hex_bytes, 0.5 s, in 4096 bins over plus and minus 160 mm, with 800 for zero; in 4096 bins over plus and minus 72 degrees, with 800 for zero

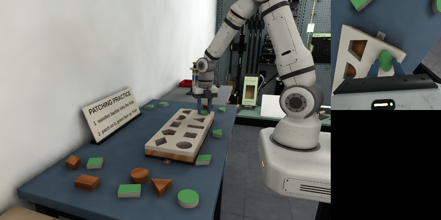R 183 360 1054, 0 100 0, 99 0 17, 37. Base. Camera 420, 0 32 95, 100 1 0

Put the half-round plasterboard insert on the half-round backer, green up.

83784A74D80080081C83A800800800
